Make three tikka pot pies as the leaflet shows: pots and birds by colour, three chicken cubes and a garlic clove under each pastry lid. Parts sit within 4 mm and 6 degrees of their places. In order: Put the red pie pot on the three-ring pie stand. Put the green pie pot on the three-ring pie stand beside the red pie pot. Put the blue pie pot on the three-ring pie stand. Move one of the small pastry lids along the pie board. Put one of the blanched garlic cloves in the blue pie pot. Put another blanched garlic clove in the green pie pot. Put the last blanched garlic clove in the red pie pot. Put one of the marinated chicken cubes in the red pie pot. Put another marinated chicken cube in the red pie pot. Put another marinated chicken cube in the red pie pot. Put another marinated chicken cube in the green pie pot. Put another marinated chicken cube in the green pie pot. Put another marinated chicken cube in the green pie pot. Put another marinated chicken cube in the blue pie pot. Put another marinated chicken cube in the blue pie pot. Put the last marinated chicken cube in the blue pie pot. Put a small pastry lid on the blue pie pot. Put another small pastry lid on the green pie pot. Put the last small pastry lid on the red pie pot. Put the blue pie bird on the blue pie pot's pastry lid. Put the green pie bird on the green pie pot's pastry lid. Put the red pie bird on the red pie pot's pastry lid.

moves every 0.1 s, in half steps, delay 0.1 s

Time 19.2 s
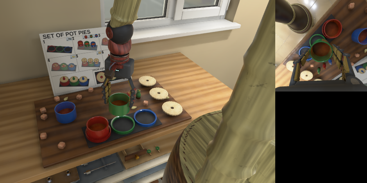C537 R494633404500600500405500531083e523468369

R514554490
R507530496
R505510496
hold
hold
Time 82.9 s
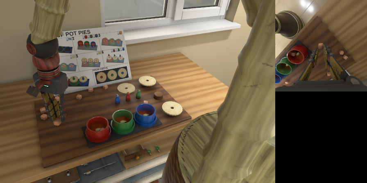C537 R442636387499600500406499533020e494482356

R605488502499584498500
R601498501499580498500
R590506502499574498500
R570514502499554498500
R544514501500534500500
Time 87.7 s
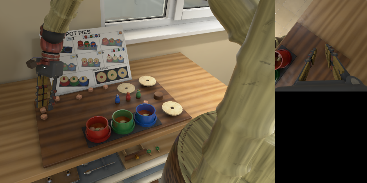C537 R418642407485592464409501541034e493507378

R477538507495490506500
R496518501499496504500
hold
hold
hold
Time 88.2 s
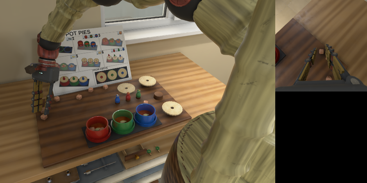C537 R413649408485590459406500534034e489523382

R502500499
hold
hold
hold
hold
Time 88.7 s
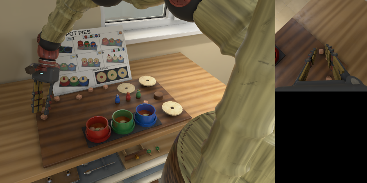C537 R413650409485590459406500534034e489524382

hold
hold
R504494499
hold
hold
hold
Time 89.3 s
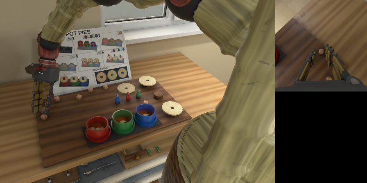C537 R413649409485590459406500534034e489523382

R501500498500506500500
R502506499500512500500
R504510499500510500500
R504512499
R501514498
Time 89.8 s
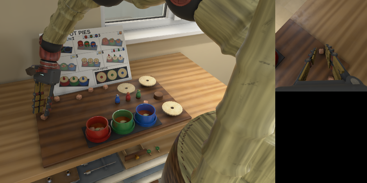C537 R413652409483590460408501540034e489524382

R501512498
R501506498
hold
R504498499
R504496499500500500484
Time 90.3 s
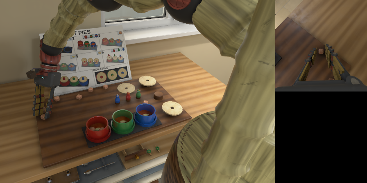C537 R413655409483590460408500540034e489527382

hold
hold
hold
hold
hold
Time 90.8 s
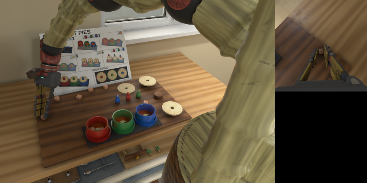C537 R413655409483590460408501540021e489527382

hold
hold
R503496497501500502497
hold
hold
hold
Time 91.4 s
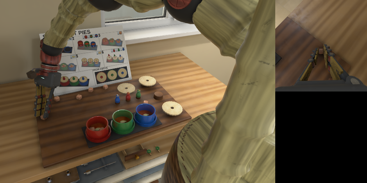C537 R413655409482590460408500540020e489526382

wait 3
R504480499
R506464498
R510440497502500499500
R520426492504496499500
R545424484509492495500
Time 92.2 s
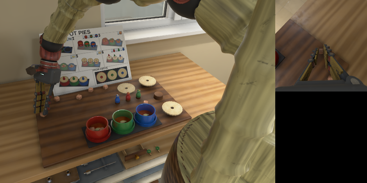C537 R414649409483590460408500540020e490520382

R574436475515488493500
R596448471519484492500
R607460468520482492500
R613474466522482491500
R613486466522482491500
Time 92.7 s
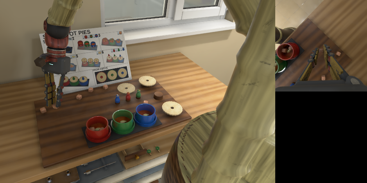C537 R433634403490595472405499530020e498493374

R611492466522482491500
R611496466523480493500
R607502468523482493500
R598508470521484494500
R573514478515488495500
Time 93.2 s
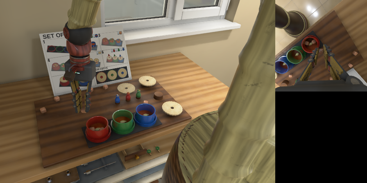C537 R462633395498600492401499514020e509476363

R545516484510492497500
R521510494
R508502498
hold
hold
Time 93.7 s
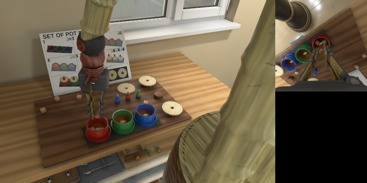C537 R473636392500600500400500508020e512474361

hold
hold
hold
hold
hold
hold
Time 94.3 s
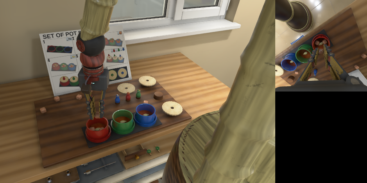C537 R473636392500600500400500508020e512474361

R504498499
hold
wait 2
R502502501
R503508503
R502514501
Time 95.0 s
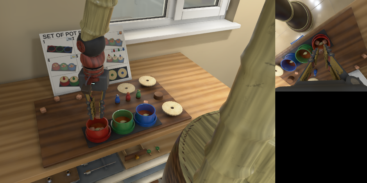C537 R473637392500600500400500508020e511474361

R502516499
R504522499
R502524499
R502526499
R501524498
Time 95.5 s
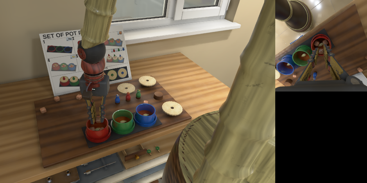C537 R473643393500600500400500508020e509479363

R503520497
R504516499
R504510499
R502502499500500500504
hold
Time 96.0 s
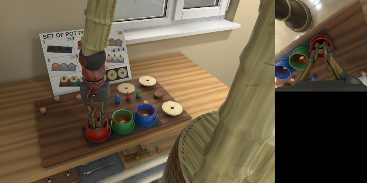C537 R473649392500600500400500508020e507483365

hold
hold
hold
hold
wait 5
R504482499
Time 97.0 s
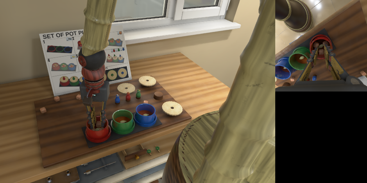C537 R473649392501600500400501508024e507483365

R504462499501500502509
R500438500501498502500
R496422501500496500500
R476420509500492500500
R452432521500484500500
